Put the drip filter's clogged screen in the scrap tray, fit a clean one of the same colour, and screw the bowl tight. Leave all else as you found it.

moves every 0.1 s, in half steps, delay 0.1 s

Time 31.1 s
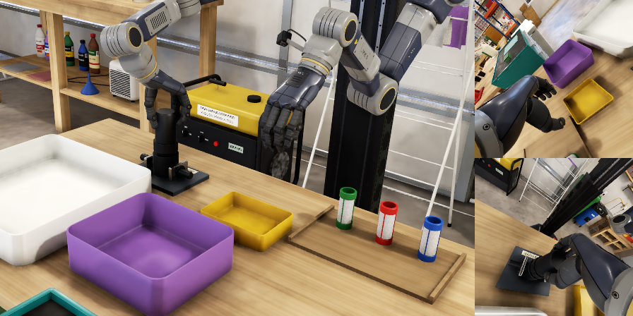C524 R462620568501600500575499566041t515520624i521577625m504576625r488571622l473573609e467556617 L525605509500600500570500572056t515489624i521418626m504418625r488417622l472415609e584598576

R504498503
hold
Rt501520496i500488498m500494499
R502498504500504500500t500502500i500499500m500499500
R503498505500512500500t500499500i500501500m500501500r500502500l500502500
R503498505500526500500t500498500i500503500m500503500r500503500l500503500
R504500503500548500500t501498500i500504500m500504500r500505500l500505500
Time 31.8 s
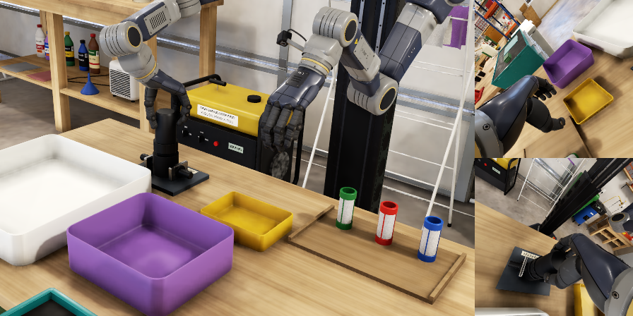C524 R462620568501600500578499562045t514517624i521578626m503577626r488571622l473573610e467556618 L526605509500600500570500572056t515489624i521418626m504418625r488417622l472415609e584598576

R504500503501576502500t501494500i500505500m500505500r500509500l500507500
R504498503500596500500i500502500m500502500l500507500e483528579
R504498503498602501500t500497500i500499500
R504498503498602501500
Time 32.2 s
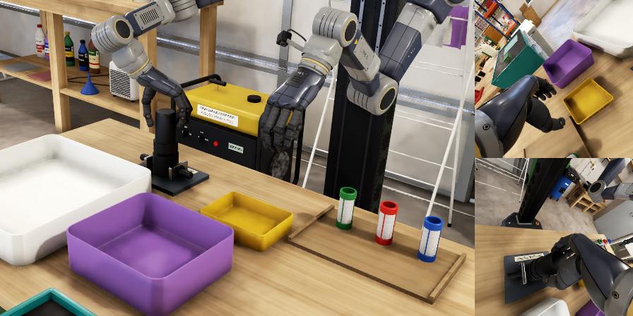C524 R462620568500600501599500514055t515512624i521582626m504582626r488580622l472581610e464561630 L525605509500600500570500572056t515489624i521418626m504418625r488417622l472415609e584598576

R505496502500604500500t500501500i500499500e506540604
R507498501500604500500
R506498499498602501500e524536595
R504498500498600501500
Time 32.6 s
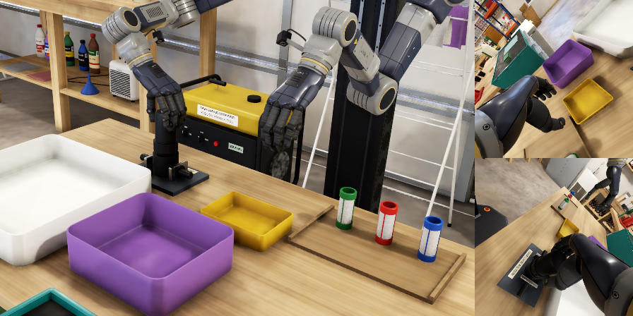C524 R462620569500600501573501432054t515512624i521581626m504581626r488581622l472583610e466572658 L525605509500600500570500572056t515489624i521418626m504418625r488417622l472415609e584598576

R504498500498598501500
R506498499498594501500
R504498500499590498500
R504498498499590498500
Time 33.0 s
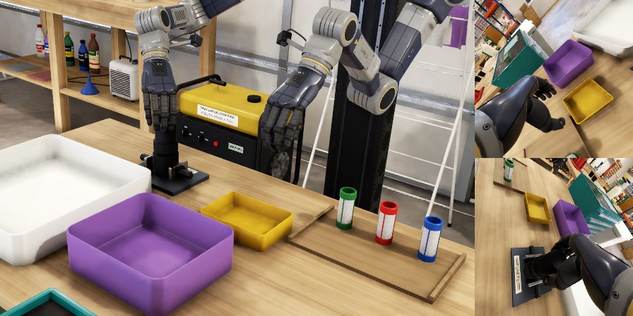C524 R463620569499600500517501402054t515512624i521581626m504581626r488581622l472583610e471577669 L526604509500600500570500572056t515489624i521418626m504418625r488417622l472415609e584598576

R504498498500592500500
R504498498501592502500
R504500498501596502500e520540448
R502500499500602500500
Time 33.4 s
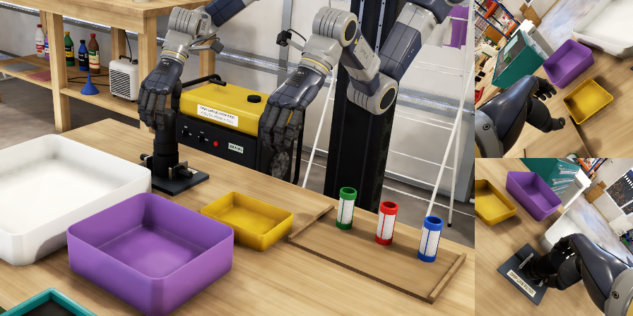C524 R463620568500600500451500413054t515512624i521581626m504581626r488581622l472583610e477585668 L525605509500600500570500572056t515489624i521418626m504418625r488417622l472415609e584598576

R502500499502604499500e509526409
R502502499503602501500
R502500499503588501500
R503500501503568501500
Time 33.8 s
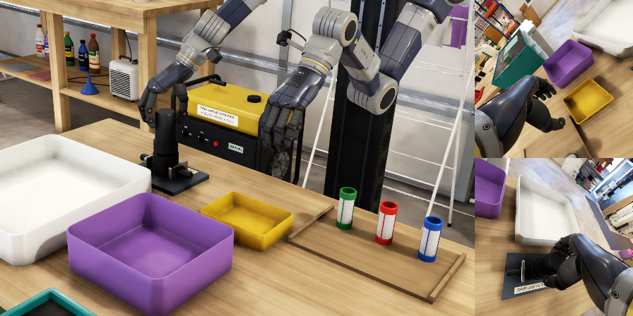C524 R462620567500600499404500472054t515512624i521581626m504581626r488581622l472583610e481592651 L525605509500600500570500572056t515489624i521418626m504418625r488417622l472415609e584598576

R504500503503540501500e498494454
R504500503503516501500
hold
hold
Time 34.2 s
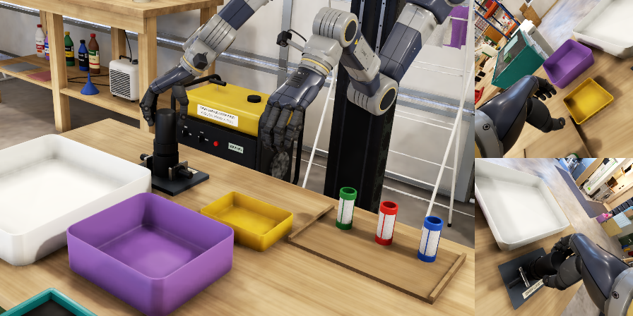C524 R463620567499600500400499506054t515512624i521581626m504581626r488581622l472583610e481592641 L526605509500600500570500572056t515489624i521418626m504418625r488417622l472415609e584599576

R503498501502498499500t500502500i500498500m500498500r500498500
R503498501500496500500t500510500i500490500m500490500r500490500l500491500
R503498501500492500500t500512500i500488500m500488500r500488500l500490500
R503500501500484500500t500511500i500492500m500489500r500493500l500490499
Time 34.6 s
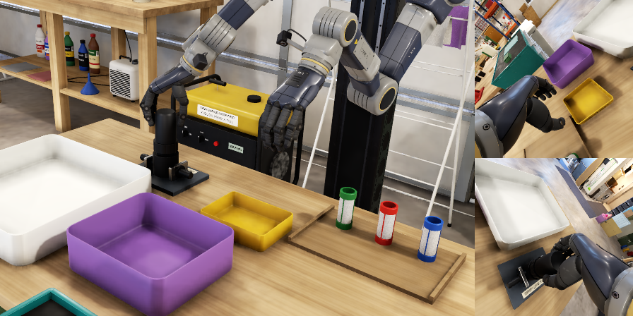C524 R462620567500600500400500505047t515515625i521578626m504578626r488578622l472581610e481592641 L525605509500600500570500572056t515489624i521418626m504418625r488417622l472415609e584599576

R504500503500466500500t501512498i499494499m501497499l500497500
R505500502500446500500t502526493i499487497m501495497
R505500502500422500500t502537487i499481494m501491496l500501500e492492575
R504498503499404498500t502535488i500480494
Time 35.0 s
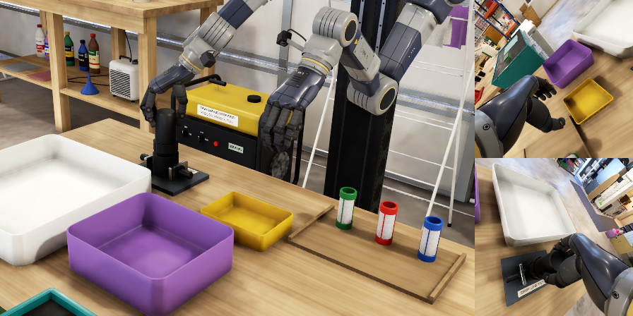C524 R463620568500600500402500479042t516518625i521576626m504576626r488571622l472572610e481592648 L526605509500600500570500572056t515489624i521418626m504418625r488417622l472415609e584599576

R502496504499396498500t502536488i500476494m501486496r500497500l500497500e487472588
R502496504500396500500
R504496503500400500500m501485496
R504496503499404498500
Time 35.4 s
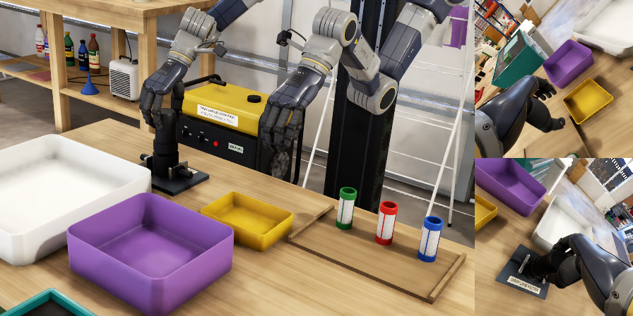C524 R463620568500600501443500418041t516520624i522576625m504577626r488569622l472570609e478586666 L525605509500600500570500572056t515489624i521418626m504418625r488417622l472415609e584598576

R502496504499408498500
R502496504499410498500
R501494502499406498500
R501494502500402500500
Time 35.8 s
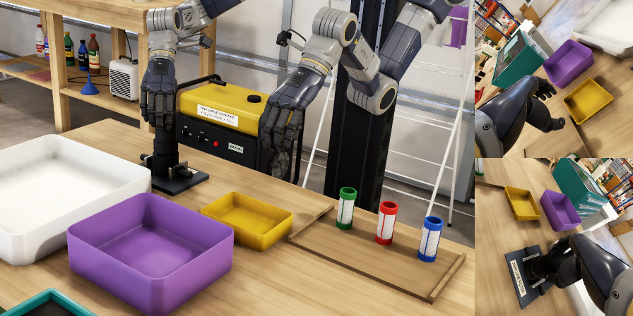C524 R463620568500600500511500401041t515520624i522576626m504577626r488568622l472569609e471576670 L525605509500600500570500572056t515489624i521418626m504418625r488417622l472415609e584598576

R501494502500398500500e466466425
R501494502500396500500
R501492502500394500500
R501492502502394499500e483454386
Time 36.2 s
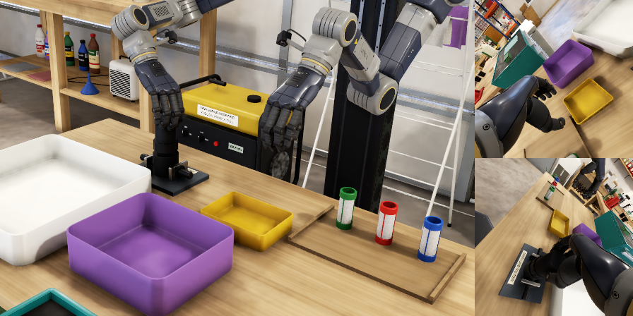C524 R462619568500600500576500435041t515520624i522576626m504577626r488568622l472569609e465570655 L525605509500600500570500572056t515489624i521418626m504418625r488417622l472415609e584598576

R503492501502402499500e493452393
R503492501500424500500e501464415
R503494501500448500500
R503496501501476502500
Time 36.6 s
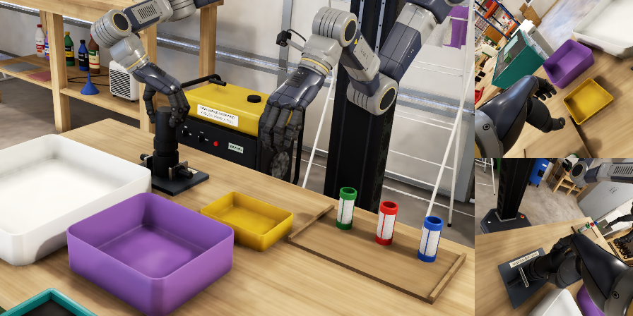C524 R462619568501600500600499501041t515520624i523576626m504577626r488568622l472569609e463561635 L525605509500600500570500572056t515489624i521418626m504418625r488417622l472415609e584598576

R503500501501494502500
hold
hold
R504472500 L485500519500504500500
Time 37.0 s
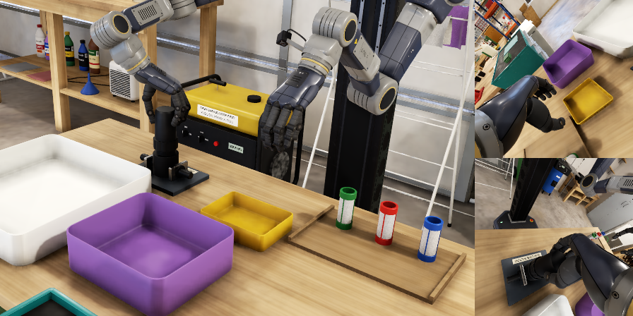C524 R462619568500600500599500512041t515520624i523576626m504577626r488568622l472569609e463560631 L525605509500600500570500572056t515489624i521418626m504418625r488417622l472415609e584598576

R504442500 L464502540500508500500
R503420501 L446502555500510500500
R503414505500502500500e488460503 L436502564501512502500
R496418511500510500500e487460515 L431502569501514502500
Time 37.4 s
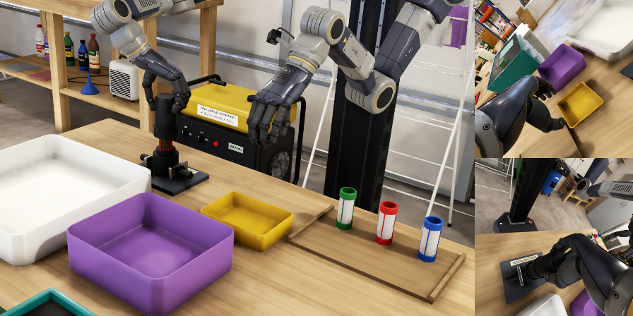C524 R462606568500600500599500512041t515520624i523576626m504577626r488568622l472569609e461554633 L516605518500600500574500567056t515489624i521418626m504418625r488417622l472415609e581598579

R487434519500522500500 L431502569500514500500
R474462535500542500500 L431502569500512500500
R464486549500562500500 L431502569500512500500
R458496556500570500500e500520596 L432502571500514500500
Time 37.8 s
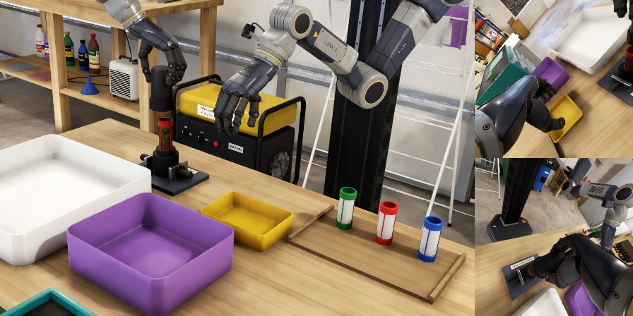C524 R458594572500600500600500494041t515520624i523576626m504577626r488568622l472569609e459551640 L502606531500600500580500560056t515489624i521418626m504418625r488417622l472415609e578596581

R457496558500570500500e507516597 L432502571501514502500
R458496556500568500500e514516593 L433504568501512502500
R460498555500568500500e520516588 L433504568499512503500
R463498551500566500500e525518579 L433508568
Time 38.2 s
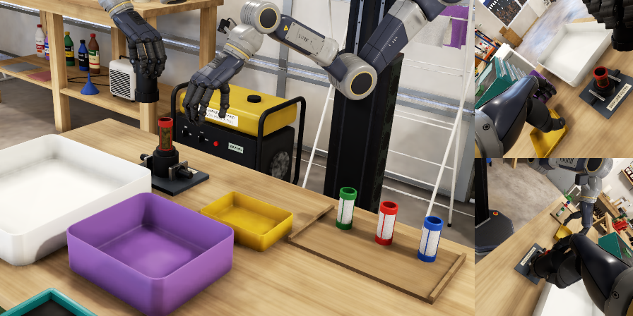C524 R448594585500600500583500444041t515520624i523576626m504577626r488568622l472569609e460555662 L486607546501600500585499552056t515489624i521418626m504418625r488417622l472415609e572592585

R465496548498560501500e527516569 L435510567
R472496538498548501500t504535488i497476494e521508552 L437512563
R480498527500534500500 L442510559
R492498515500518500500 L454508547
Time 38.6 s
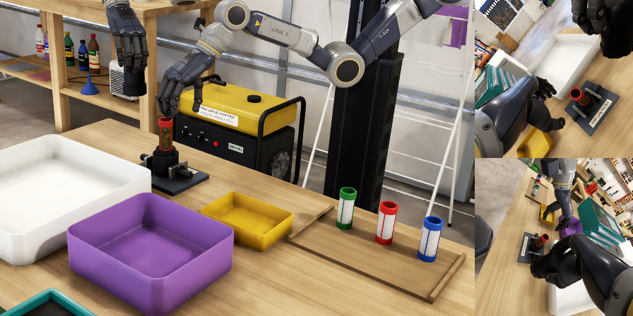C524 R440594595500600500549500413041t515520624i522576626m504577626r488568622l472569609e466558678 L470609561500600500587500549056t515489624i521418626m504418625r488417622l472415609e565586589

L467506534
L486502518
L499498507
hold
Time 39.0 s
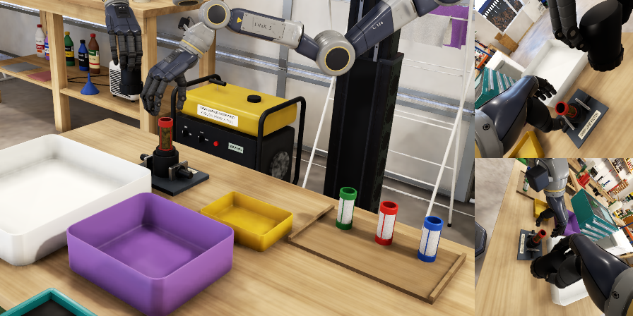C524 R438594597500600500542499409041t516520624i520576626m504576626r488568622l472569609e467559681 L462611569500600500587500549056t515489624i521418626m504418625r488417622l472415609e561581591

R503498501
hold
hold
hold
hold
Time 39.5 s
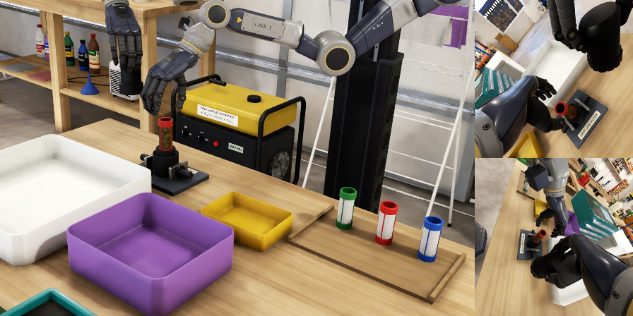C524 R438594597500600500542500409041t516520624i520576626m504576626r488568622l472569609e467559680 L462611569500600500587500549056t515489624i521418626m504418625r488417622l472415609e561581591

hold
L504498498
hold
L504498500
Rt502535488i500476494
hold
L503502501t500495500i500504500m500504500r500504500l500505500
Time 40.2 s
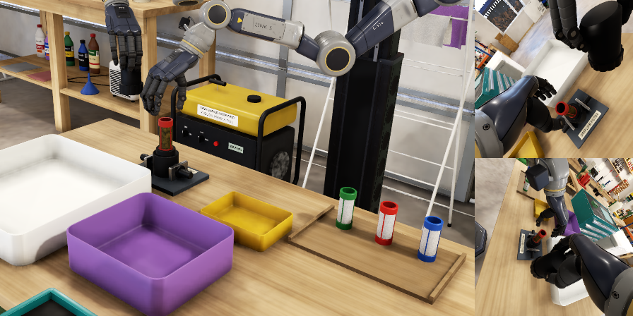C524 R438594597500600500542500409041t516520624i521576626m504576626r488568622l472569609e467559680 L462611568500600500587500549056t515489624i521418626m504418625r488417622l472415609e561581591

L503522501t500488500i500512500m500512500r500512500l500513500
L504544500t500488500i500512500m500512500r500512500l500513500
L504550500t500489500i500513500m500512500r500512500l500513500
L503542501t500490500i500512500m500512500r500512500l500505500
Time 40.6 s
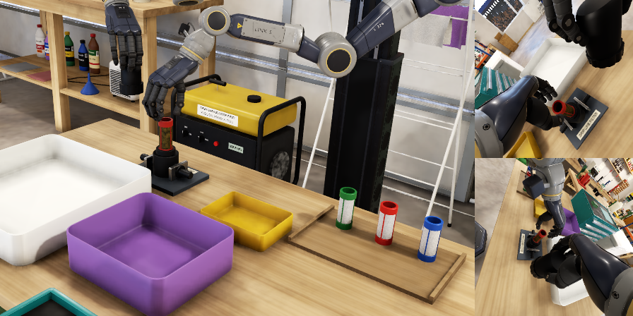C524 R438594597500600500542500409041t515520624i522576626m504576626r488568622l472569609e467559680 L462616568500600500587500549037t515479624i521428626m504428625r488427622l472427609e562582591

L505524502t500494500i500506500m500501500r500505500l500505500
L505510502t501496499i500502499m500500499r500504500l500503500
Lt502488497i499504498m500502498
Lt502482494i499509496m500506497
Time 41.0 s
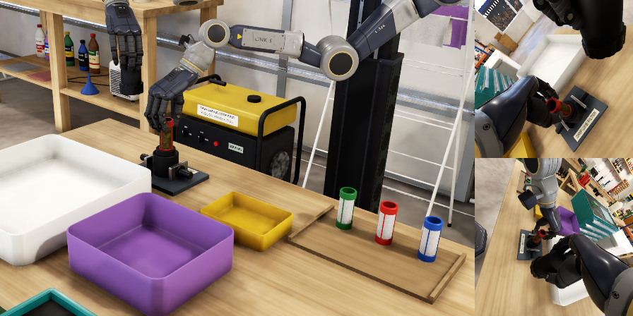C524 R438594597500600500542500409041t515520624i522576626m504576626r488568622l472569609e467559680 L462622568499600500587501549029t515476625i521433626m504431626r488436622l472434609e563584591

Lt502482495i499510497
Lt501481495i500513497m501508498r500502500l500503500
hold
hold
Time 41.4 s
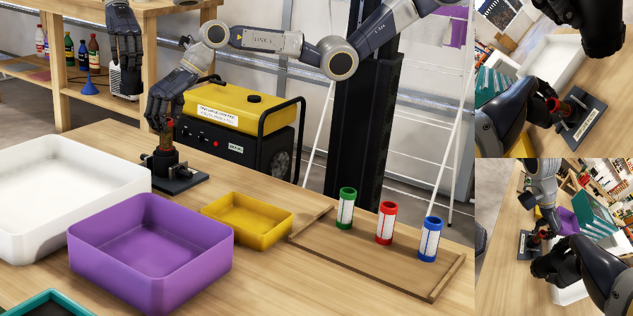C524 R438594597500600500542500409041t515520624i522576626m504576626r488568622l472569609e467559680 L462622568500600500587501549027t515474624i521433625m504432625r488438622l472436609e563584591

L504472500m500508498
L507446497
L519438484500498500500t501487497i499508498m500506498
L537450467
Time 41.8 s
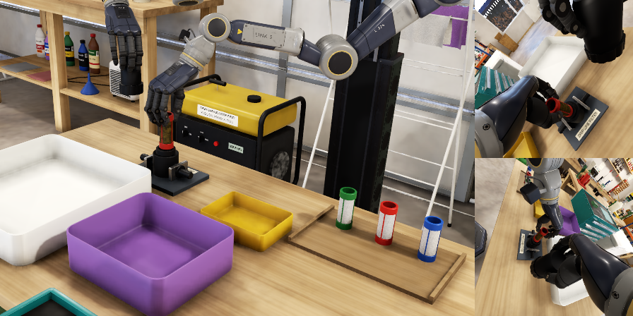C524 R438594597500600500542500409041t515520624i522576626m504576626r488568622l472569609e467559680 L462617568500600500587501549026t515474624i522434626m504432626r488440622l472438609e562583591

L556472446502496499500t501485496i499509497
L570492429502492499500t501483495i499510497m500507498
L574502422500492500500t501481495i499511497e533532486
L573502425500492500500t501480495m501508498
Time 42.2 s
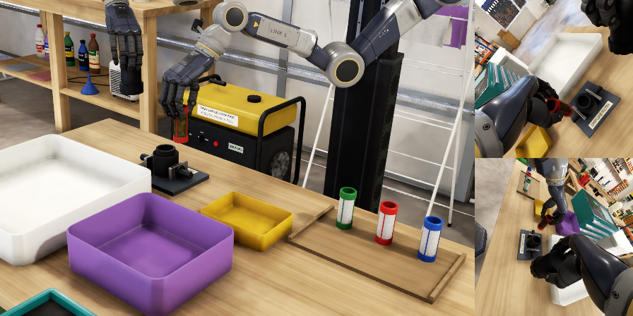C524 R438594597500600500542499409041t515520624i522576626m504576626r488568622l472569609e467559680 L473610557500600500585500553027t515475624i521434626m504432626r488440622l472438609e567588587

L573502425500492500500t501483496i500510498m501507498
L573502425499494498500t501486497i500509498
L573500425499494498500t500487497m500507498
L573504425500492500500
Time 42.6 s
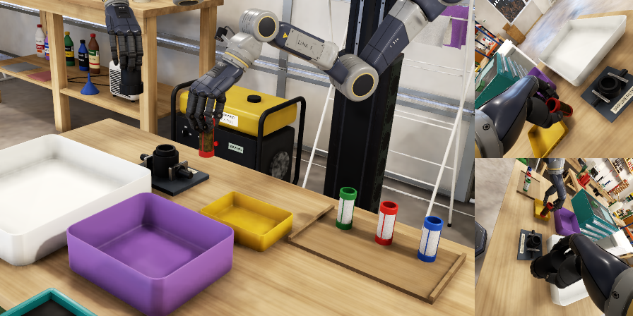C524 R438594597500600500542500409041t515520624i522576626m504576626r488568622l472569609e467559680 L489611540500600500582500557027t515475624i522434626m504432626r488440622l472438609e575594584

L570516429500494500500m500506498
L568530434500496500500
L562542439
L554550445
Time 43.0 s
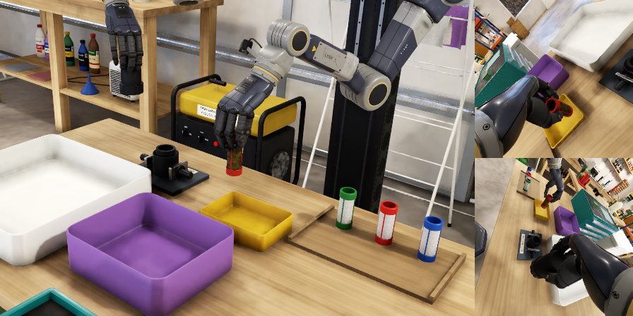C524 R438594597500600500542500409041t515520624i522576626m504576626r488568622l472569609e467559680 L504615524500600500579500561027t515475625i522434626m504432626r488440622l472438609e582598580

L542544458t501485496
L533532471
L517516485t501486496
hold
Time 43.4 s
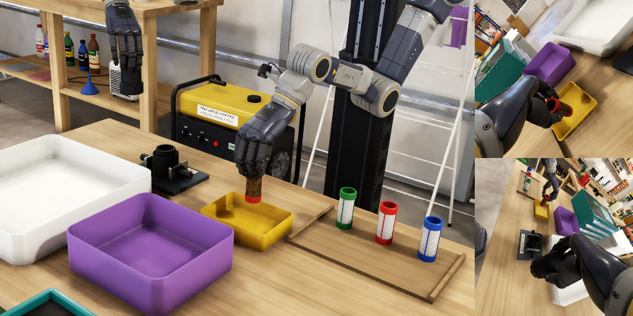C524 R438594597500600500542500409041t515520624i522576626m504576626r488568622l472569609e467559680 L513624514500600501579500561027t515475624i522434626m504432626r488440622l472438609e587601579

hold
hold
hold
L503522501
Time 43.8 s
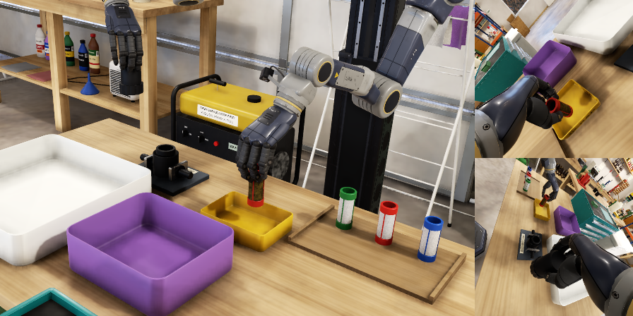C524 R438594597500600500542499409041t515520624i522576626m504576626r488568622l472569609e467559680 L514625514500600500579500561027t515475624i522434626m504432626r488440622l472438609e588602578

L503544501
L504548500
L504540500
L504532503
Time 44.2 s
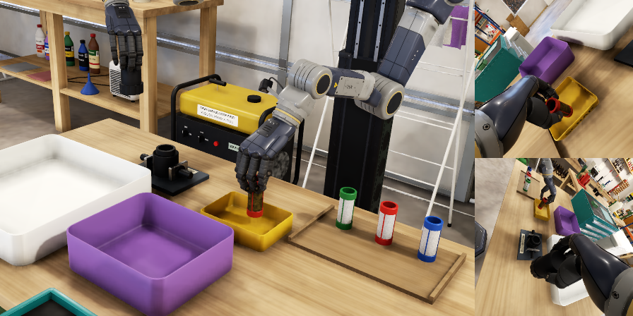C524 R438594597500600500542500409041t515520624i522576626m504576626r488568622l472569609e467559680 L514632514500600500579500561027t515475624i522434626m504432626r488440622l472438609e590603579

L503520501
hold
L503500501
Rt501535488
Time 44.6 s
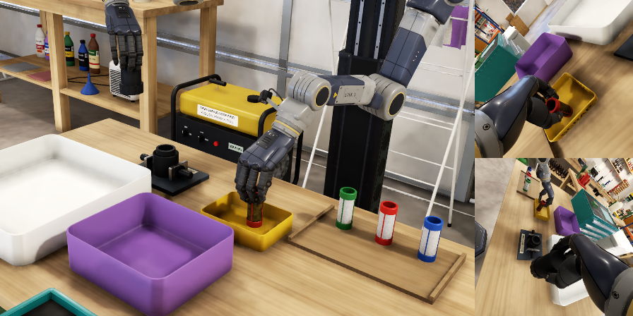C524 R438594597500600500542500409041t515520624i522576626m504576626r488568622l472569609e467559680 L514637514500600500579500561027t515475624i522434626m504432626r488440622l472438609e591604580

L503500501
hold
hold
Lt500493499i499504499m500503499
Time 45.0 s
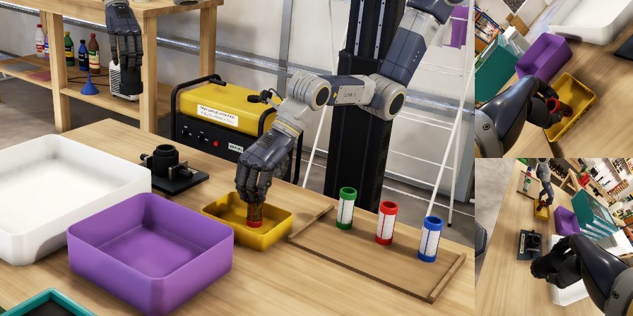C524 R438594597500600500542500409041t514520624i522576626m504576626r488568622l472569609e467559680 L514637514500600500579500561027t515475624i522434626m504432626r488440622l472438609e591604580

Lt500499500i500500501m500501500
Lt500501500i500498500m500498500r500498500l500498500
Rt504536488 Lt500502500i500497500m500497500r500497500l500497500
Lt500503500i500496500m500496500r500495500l500495500
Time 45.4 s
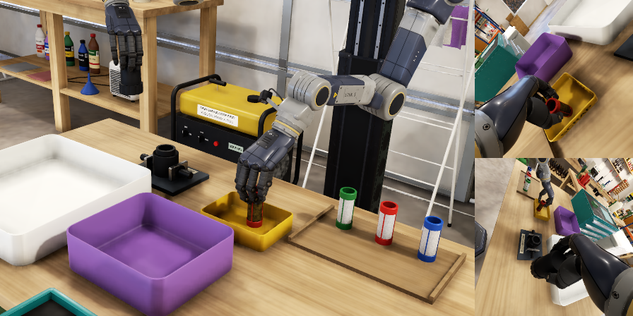C524 R438594597500600500542500409041t513520624i522575626m504576626r488568622l472569609e467559680 L514637514500600500579500561030t515477624i522432626m504431626r488439622l472437609e591604580

Lt500507500i500491500m500493500r500490500l500490500
Lt500513500i500486499m500488499r500484500l499482501
Lt500509500i500489499l500483500
Lr500489500
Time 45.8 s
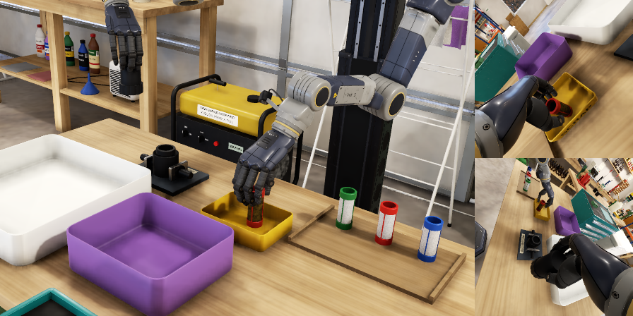C524 R438594597500600500542500409041t514520624i522576626m504576626r488568622l472569609e467559680 L514638514500600500579500561051t515486625i521420626m504421626r487425622l471422610e591604580

Li500499500l501496499
hold
Rt505536488
Lm500501500
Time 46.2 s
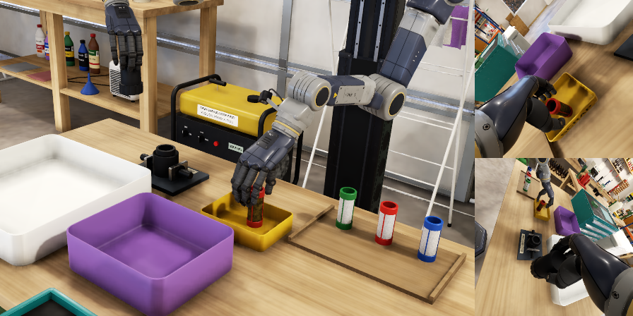C524 R438594597500600500542500409041t514520624i522576626m504576626r488568622l472569609e467559680 L514638514500600500579500561057t515489624i522418626m504417625r487417622l472415609e591604580

hold
L503484501
L503456501
L511436499
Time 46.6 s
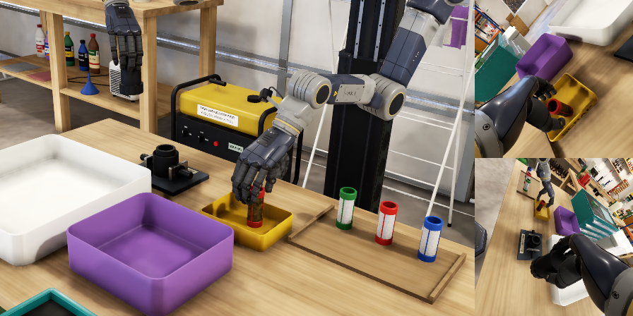C524 R438594597500600500542500409041t515520624i522576626m504576626r488568622l472569609e467559680 L514635514500600500579500561056t515489624i521418626m504418625r487417622l472415609e591603580

L529432495
L553442490
L581460483e514508502
L594476479500498500500
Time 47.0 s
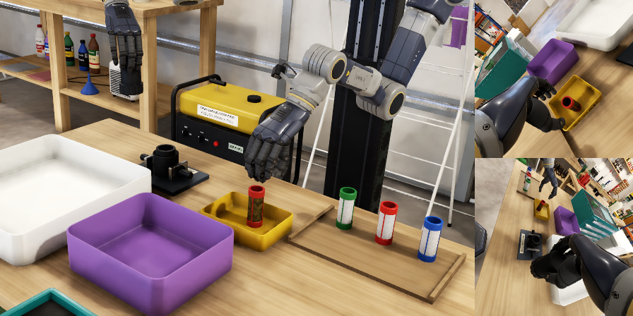C524 R438594597500600500542499409041t515520624i522576626m504576626r488568622l472569609e467559680 L522622512500600500579500561056t515489624i521418626m504418625r487417622l472415609e590603579

L595484481500492500500
L591490481500482500500
L585494483501472497500
L581498483501468497500
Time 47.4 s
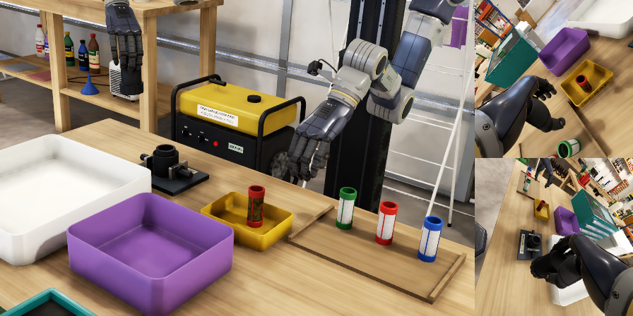C524 R438594597500600500542500409041t515520624i522576626m504576626r488568622l472569609e467559680 L542619508499600500573501569056t515489624i521418626m504418625r487417622l472415609e597606581

L581500483500466500500
L581502483500464500500
L583504482500466500500
L583512482500474500500
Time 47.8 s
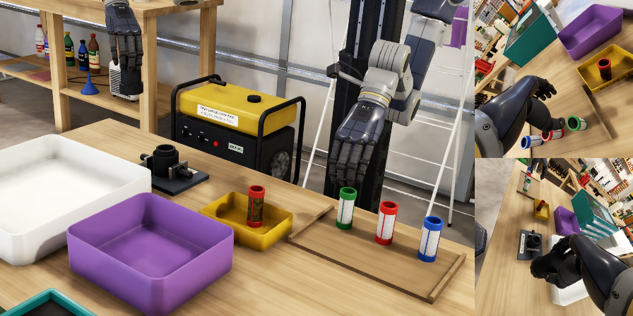C524 R438594597500600500542500409041t515520624i522576626m504576626r488568622l472569609e467559680 L560619504500600500552500585056t515489624i521418626m504418625r487417622l472415609e603609584

L581522483
L573524485
L559522489
L539514493
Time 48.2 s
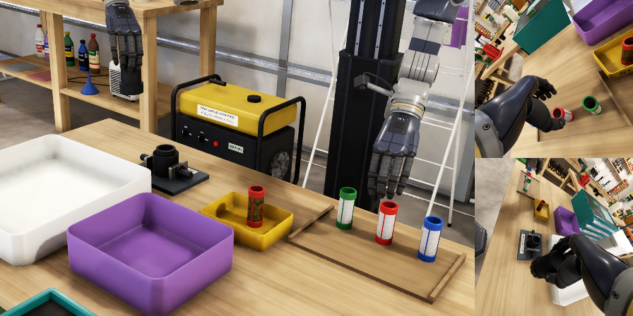C524 R438594597500600500542500409041t515520624i522576626m504576626r488568622l472569609e467559680 L576623500499600500545500589056t515489624i521418626m504418625r487417622l472415609e608610587

L519506498
hold
hold
hold
hold
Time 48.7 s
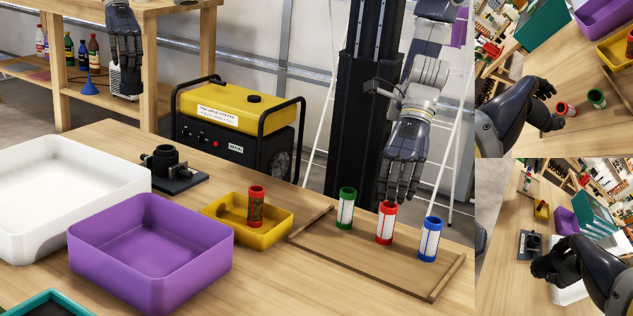C524 R438594597500600500542500409041t515520624i522576626m504576626r488568622l472569609e467559680 L579625500500600500545500589056t515489624i521418626m504418625r487417622l472415609e610611588

hold
hold
L500500500
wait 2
L503500501
hold
L503504501t500496500i500504500m500504500r500504500l500505500
L504526500t500488500i500512500m500512500r500512500l500513500
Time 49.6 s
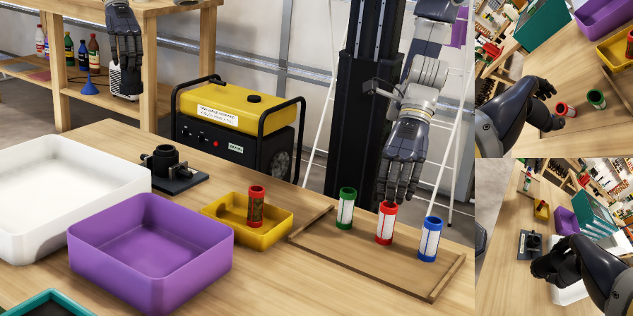C524 R438594597500600500542500409041t515520624i522576626m504576626r488568622l472569609e467559680 L579625500500600500545500589056t515489624i521418626m504418625r487417622l472415609e610611588

L504546498t500488500i500512500m500512500r500512500l500513500
L504550498t500489500i500513500m500512500r500513499l500512500
L502544499t500490500i500512500m500512500r500512499l501511500
L501526502i500506500m500502500r500506500l501505500
